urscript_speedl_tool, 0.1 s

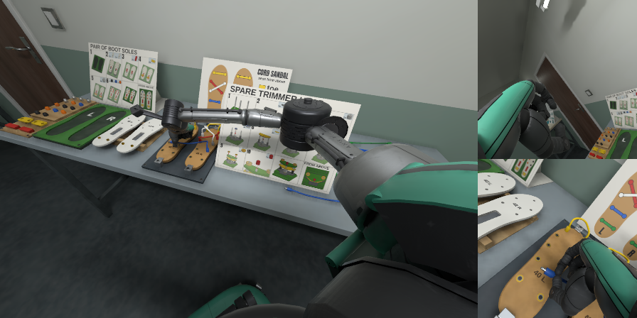R -219 408 494, -21 98 1, 0 -1 100, 0, tips 17 38 107, 19 52 108, 7 45 62, -10 43 56, -22 42 51. L -414 -128 165, -38 66 65, 33 76 -57, 15, tips 17 -25 107, 17 -68 108, 7 -43 75, -10 -40 66, -21 -39 60. Base. Head -30 38. Camera 458, 4 70 72, 100 -6 0

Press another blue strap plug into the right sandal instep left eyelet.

speedl(in_tool([0.004, -0.007, 0.012, 0.02, -0.05, 0.10]), a=5) # right
rq_move(255) # right
set_thumb([0.000, 0.000, 0.000]) # right
set_index([0.000, 0.000, 0.000]) # right
set_middle([0.000, 0.000, 0.000]) # right
set_ring([0.000, 0.000, 0.000]) # right
set_little([0.000, 0.000, 0.000]) # right
speedl(in_tool([0.000, 0.000, 0.000, 0.00, 0.00, 0.00]), a=5) # left
rq_move(214) # left
set_thumb([0.000, 0.000, 0.000]) # left
set_index([0.000, 0.000, 0.000]) # left
set_middle([0.000, 0.000, 0.000]) # left
set_ring([0.000, 0.000, 0.000]) # left
set_little([0.000, 0.000, 0.000]) # left
set_base([0.000, 0.000, 0.00])
set_head([0.00, 0.00])
